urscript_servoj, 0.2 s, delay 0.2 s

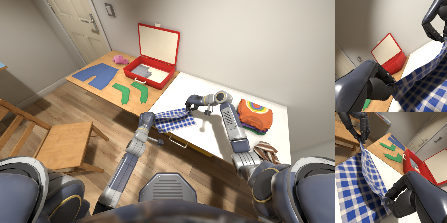R joints 39 33 -46 79 62 -71 -53, 546 -136 841, 11 18 -98, 52 83 20, 0, tips 15 37 122, 22 49 125, 5 48 126, -12 47 122, -28 48 109. L joints -15 -17 -4 106 -37 -15 37, 474 89 846, 63 -11 -77, -76 14 -64, 0, tips 17 -41 125, 22 -51 126, 6 -46 125, -12 -47 122, -28 -49 109. Torso joints 579. Base. Head 0 54. Camera 105 0 1430, 58 0 -81, 0 -100 0
servoj([0.6827, 0.5813, -0.8039, 1.3720, 1.0815, -1.2361, -0.9264]) # right
rq_move(255) # right
set_thumb([0.015, 0.037, 0.122]) # right
set_index([0.022, 0.049, 0.125]) # right
set_middle([0.005, 0.048, 0.126]) # right
set_ring([-0.012, 0.047, 0.122]) # right
set_little([-0.028, 0.048, 0.109]) # right
servoj([-0.2626, -0.3030, -0.0744, 1.8551, -0.6518, -0.2696, 0.6447]) # left
rq_move(255) # left
set_thumb([0.017, -0.041, 0.125]) # left
set_index([0.022, -0.051, 0.126]) # left
set_middle([0.006, -0.046, 0.125]) # left
set_ring([-0.012, -0.047, 0.122]) # left
set_little([-0.028, -0.049, 0.109]) # left
set_torso([0.579])
set_base([0.000, 0.000, 0.0000])
set_head([0.0010, 0.9500])

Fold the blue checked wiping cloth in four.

servoj([0.7291, 0.5217, -0.8127, 1.3821, 1.0830, -1.2522, -1.0060]) # right
set_thumb([0.019, 0.064, 0.107]) # right
set_index([0.019, 0.027, 0.115]) # right
set_middle([0.005, 0.036, 0.119]) # right
servoj([0.2390, -0.4364, -0.4040, 1.7942, -1.0325, 0.0139, 0.8559]) # left
rq_move(254) # left
set_thumb([0.020, -0.078, 0.104]) # left
set_index([0.018, -0.027, 0.115]) # left
set_middle([0.005, -0.036, 0.119]) # left
set_little([-0.028, -0.050, 0.109]) # left
set_base([0.000, 0.000, -0.0002])
set_head([0.0029, 0.9497])
